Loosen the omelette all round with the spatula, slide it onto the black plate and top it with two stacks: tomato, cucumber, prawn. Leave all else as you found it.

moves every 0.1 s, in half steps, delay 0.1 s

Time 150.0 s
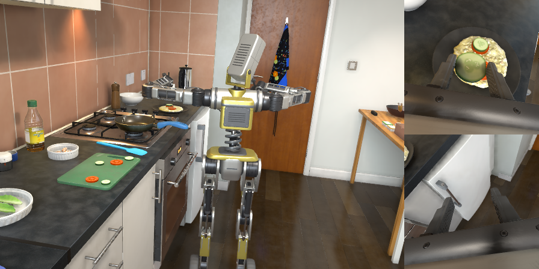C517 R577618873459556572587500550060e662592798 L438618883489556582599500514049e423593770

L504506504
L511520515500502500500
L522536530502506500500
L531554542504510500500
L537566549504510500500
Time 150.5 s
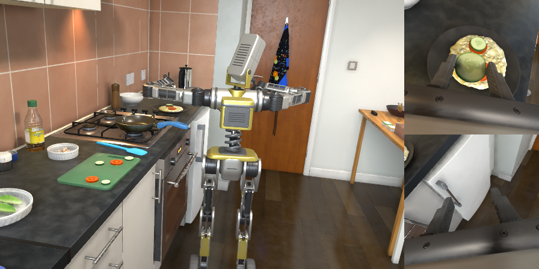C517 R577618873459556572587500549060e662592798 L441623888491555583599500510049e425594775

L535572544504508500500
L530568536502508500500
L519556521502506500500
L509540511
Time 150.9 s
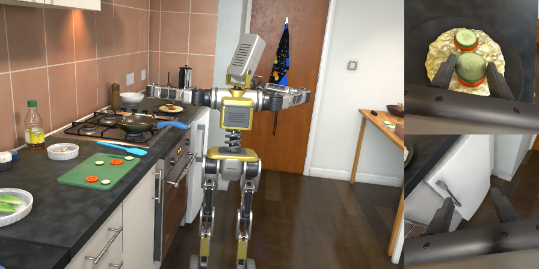C517 R577618873459556572587500549060e662592798 L448638897497554584600500504049e428598783

L502526504
L500514502500500500514
hold
hold
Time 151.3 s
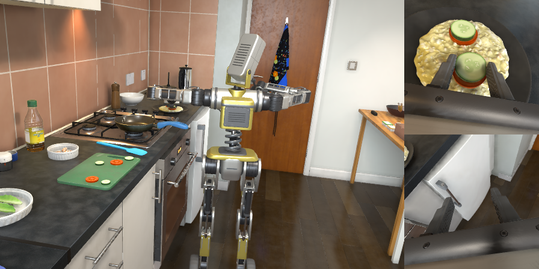C517 R577618873459556572587500550060e662592798 L449643898497553585600500503062e429599784

hold
L500494498
L500482498
L496466496498500500500
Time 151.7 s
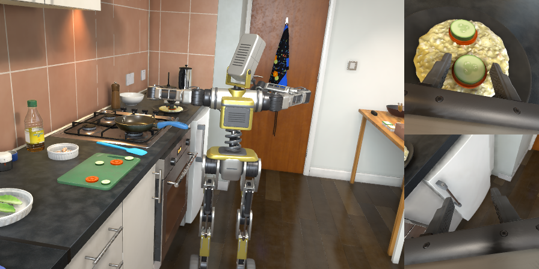C517 R577618873459556572587500550060e662592798 L449642898497553585600500503063e428599784

L489448487494498500500
Re500500498 L480432477488494499500e491470481
L472420464480492499500
L469414456476492498500
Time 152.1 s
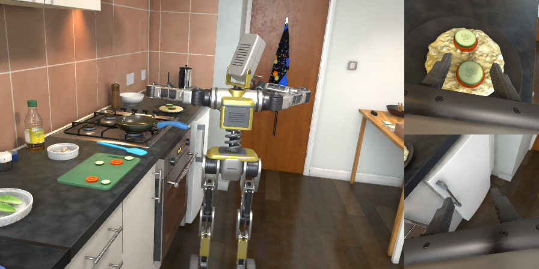C517 R577618873459556572587500550060e662592798 L446630894495558581600500506063e427593780

L467416452476492498500
L467426456476492498500
L472442466480494499500
L483462479488496499500
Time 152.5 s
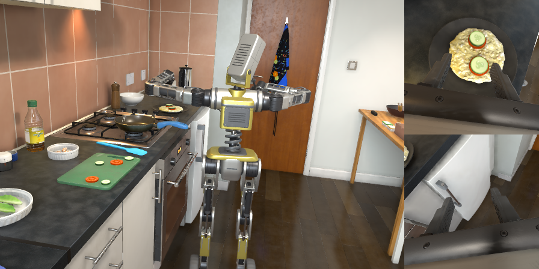C517 R577618873459556572587500550060e662592798 L439613884492572569599500512063e426589778

L491482489
hold
hold
hold
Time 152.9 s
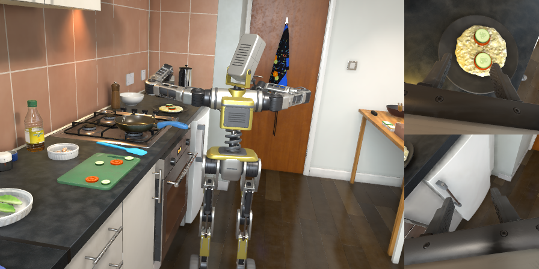C517 R577618873459556572587500550060e662592798 L437609882491574567599500513063e426588778

hold
hold
hold
B498500500
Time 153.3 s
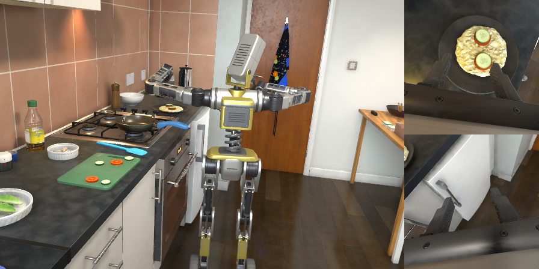C517 R577618873459556572587500550060e662592798 L437609882491574567599500513063e426589778

B493500498
B485500495
B475500492
L500498496500500500500 B466500489
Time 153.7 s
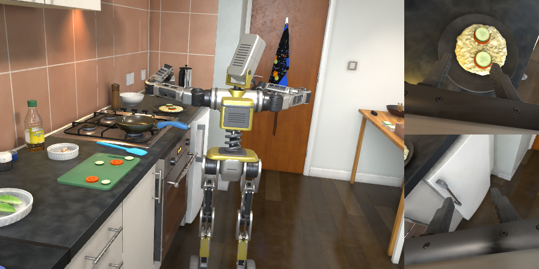C517 R578618869459556572587500549060e662592790 L438609879492574567599500512063e426589774

B458501486
L500498498 B452501483
B446501481
B440501480
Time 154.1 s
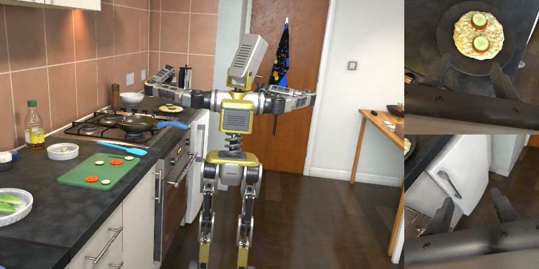C517 R582618849463556574589500545060e663592764 L444609865495574567600500508063e427588759

L502498500 B436501479
R500498498 B433501477
L500500500 B431502477
B431502477
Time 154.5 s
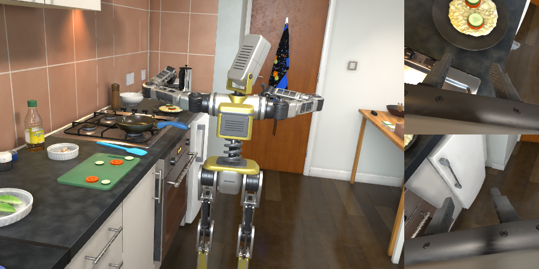C517 R588618818468556576592500539060e663592728 L451609844499574567600500501063e427588739

B432501477
B433501477
B436501478
B440502479
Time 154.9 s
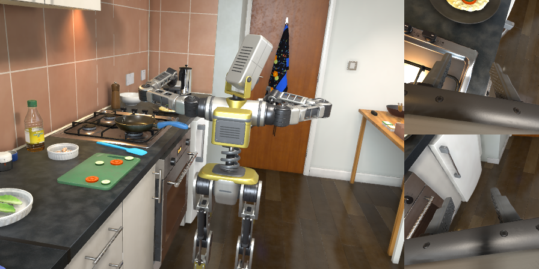C517 R591618785473556579595500532060e660592691 L456609820504574567600500494063e425588718

B445501481
L498502502 B452501484
B459500486
B466500489
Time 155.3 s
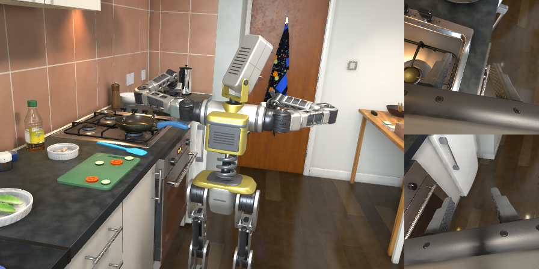C517 R592617760478556580596500527060e656592663 L459609802507574567599500489063e423588703

B475500492
B484500495
B493500497
B498500503
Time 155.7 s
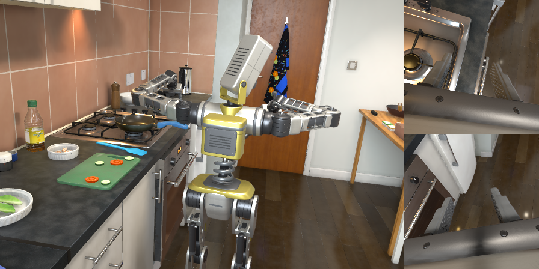C517 R592617749479556580597500525060e654592653 L460609794509574567599500487063e422588697

R500502502 B501500513
B500500524
R496500500 L496500498 B500500534
B499500544
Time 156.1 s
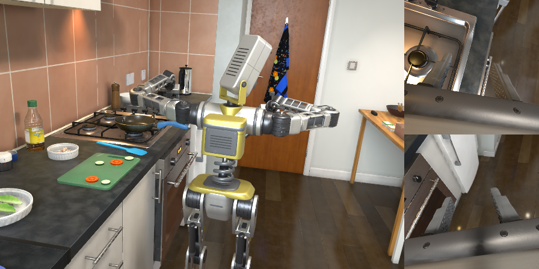C517 R586618752475556579596500529060e652592662 L452609791506574567600500491063e417589690

B500500553
R498500502 L498500500 B500500560
B500500566
B500500572
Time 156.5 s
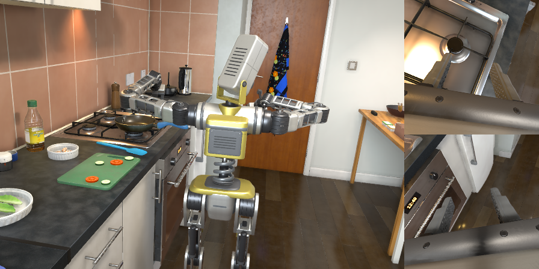C517 R563618760463556574589500545060e643592683 L425609775494574567600500508063e407589669

B500500576
B500500578
L500500498 B500500579
B500500578
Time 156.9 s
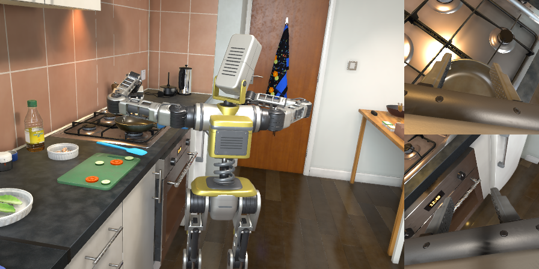C517 R531618764447556563577500564060e626592708 L393609747479574564595500531063e400589638

B500500576
B500500572
L500500502 B500500567
B500500561
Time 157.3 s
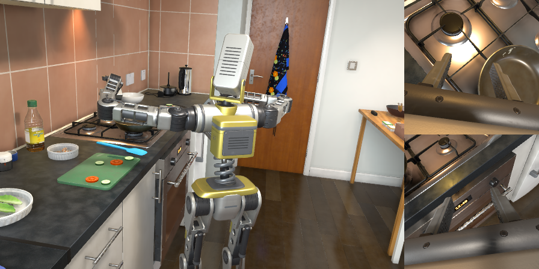C517 R500618760434556550560500580060e606592727 L369609712465574558586500552063e401589609

B500500553
B500500544
R502500500 L502500502 B500500535
B500500525
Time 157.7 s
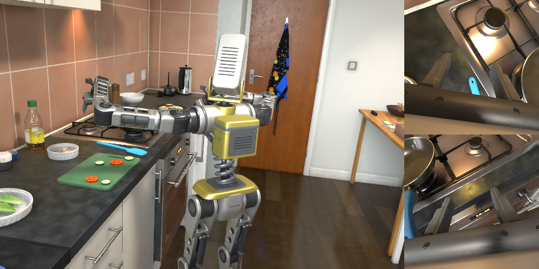C517 R480618754427556539547500588060e591592736 L357609687457574552577500564063e404589591

R502500500 L502500502 B500500514
R504500502 L502500504
hold
hold
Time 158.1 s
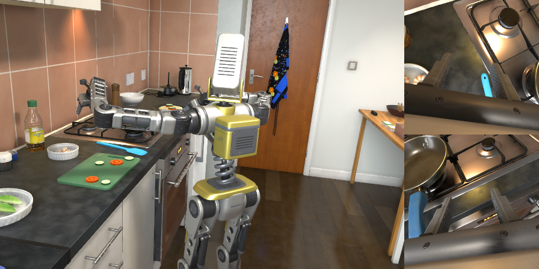C517 R476618752425556536544500590060e589592738 L356609681455574550575500567063e405588589

hold
hold
L500500500
hold
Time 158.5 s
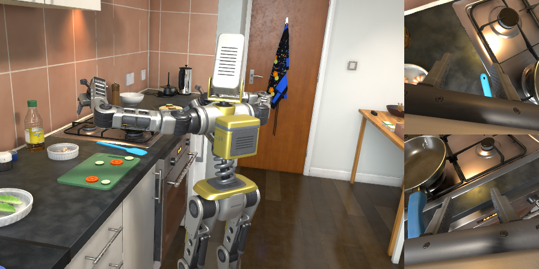C517 R476618752425556536544500590060e589592738 L356609681455574550574500567063e405588589

hold
hold
L501508488500490500493
L500516474500480500500
